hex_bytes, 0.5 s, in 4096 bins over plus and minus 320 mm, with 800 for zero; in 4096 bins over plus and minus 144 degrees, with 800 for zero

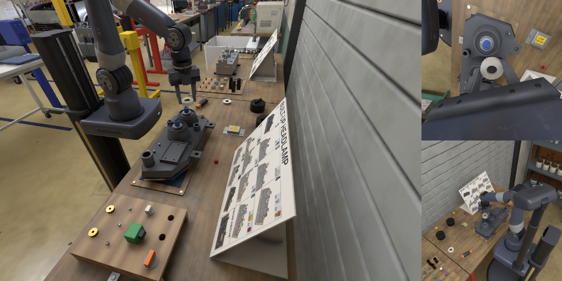R -106 357 711, 1 100 1, 95 -1 32, 47. Base. Camera 1417, -2 63 78, 100 3 0

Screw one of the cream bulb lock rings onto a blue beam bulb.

7096A57F98047FE6BBA8B800800800
